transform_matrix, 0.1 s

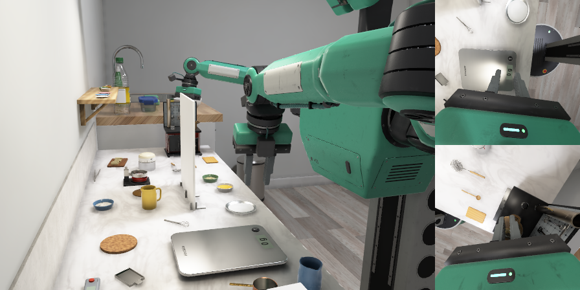R 363 -747 169, 20 13 -97, 55 -84 0, 11. L 371 76 157, -3 -25 -97, -99 17 -1, 30. Base. Camera 663 759 405, -28 -93 -23, -96 28 1
right matrix: 0.813 0.546 0.200 0.363 0.530 -0.838 0.132 -0.747 0.240 -0.001 -0.971 0.169; gripper: 0.011
left matrix: -0.169 -0.985 -0.033 0.371 -0.953 0.172 -0.250 0.076 0.252 -0.010 -0.968 0.157; gripper: 0.030
base: 0.000 0.000 0.000

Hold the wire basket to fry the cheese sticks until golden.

right matrix: 0.813 0.546 0.200 0.363 0.530 -0.838 0.132 -0.747 0.240 -0.001 -0.971 0.168; gripper: 0.008
